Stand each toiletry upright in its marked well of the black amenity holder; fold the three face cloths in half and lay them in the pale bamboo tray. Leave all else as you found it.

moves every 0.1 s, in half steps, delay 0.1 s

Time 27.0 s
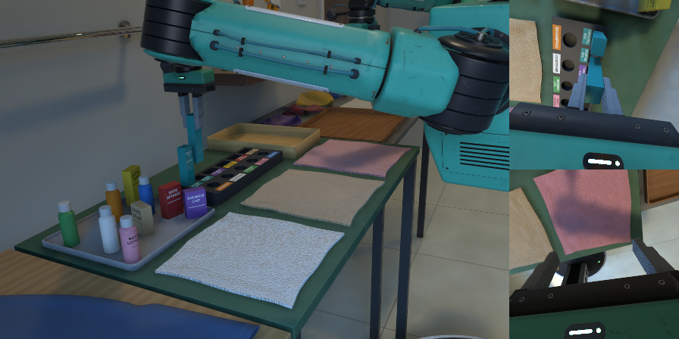C521 R566556566501600500556500583110e646514612 L459574515500600500411500546022e474513424

L503526498
L502510499
hold
hold
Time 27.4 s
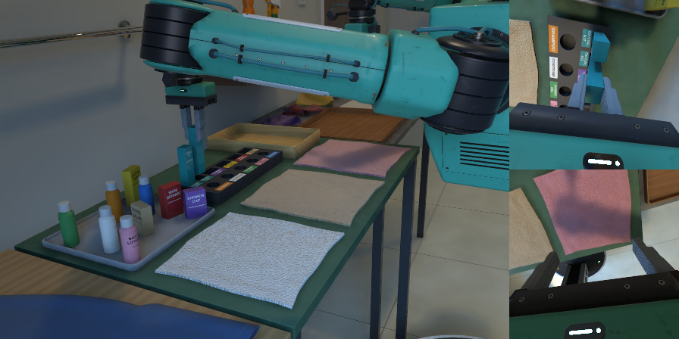C521 R566556566501600500556500583110e646514612 L459580515500600500411500546022e473516424

hold
hold
L501498497
L499498496
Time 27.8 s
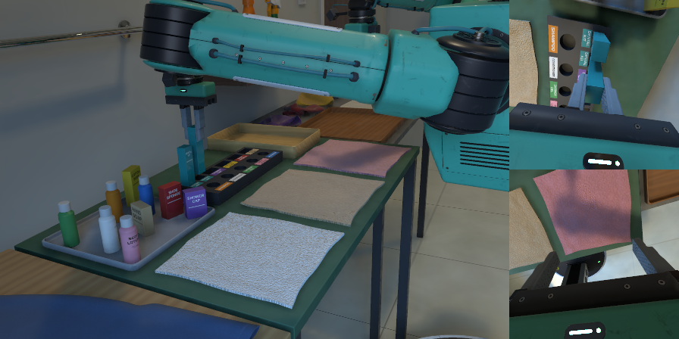C521 R566556566501600500556500583110e646514612 L459580515500600500411500546022e473516424

hold
hold
L501498497
hold
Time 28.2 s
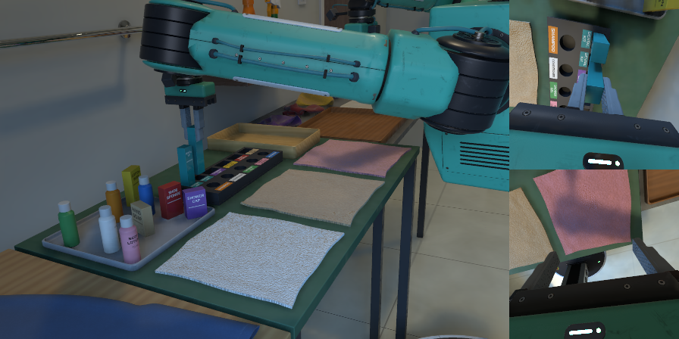C521 R566556566501600500556500583110e646514612 L459580515500600500411500546022e473516423

hold
L502502499
L502506499
L502510499
